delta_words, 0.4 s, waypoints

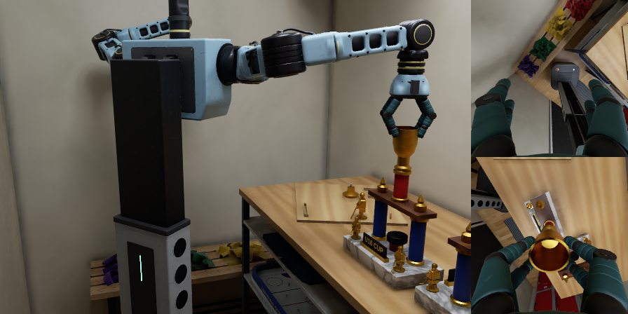R 406 191 1049, 0 100 0, 99 0 -10, 41, tips 19 -28 131, 19 29 131, -19 29 131, -19 -28 131. L -202 115 1784, 0 100 0, 85 0 -53, 112, tips 19 66 131, 19 -66 131, -19 -66 131, -19 66 131. Base. Camera 534, 0 23 97, 100 1 0

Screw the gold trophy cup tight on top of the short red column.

R right 0 cw 36 close 15t500506499i500488497m500488497r500511497 L right 0 B500500501
